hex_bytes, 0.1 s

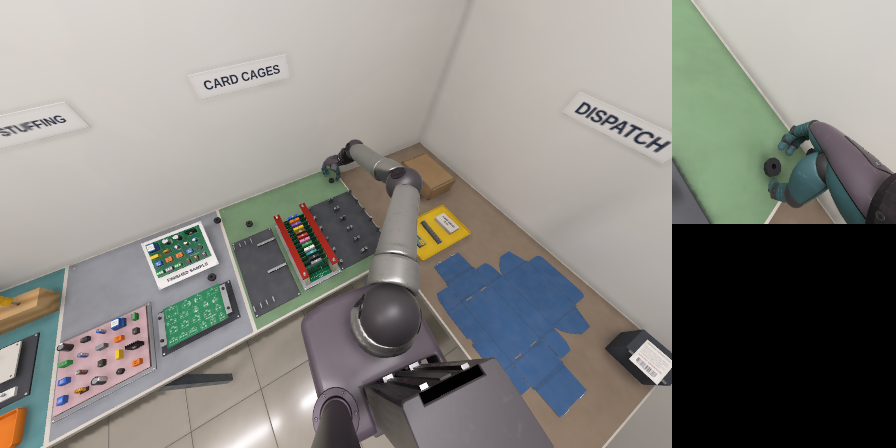R -21 792 800, 0 100 0, -78 0 63, 45, tips 15 17 124, 24 77 125, 6 77 125, -10 40 66, -22 39 60. Base. Camera 824, 0 84 55, 100 0 0

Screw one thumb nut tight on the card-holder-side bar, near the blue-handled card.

802801855800800800882800800800800800800800800800800800800800800800800800800
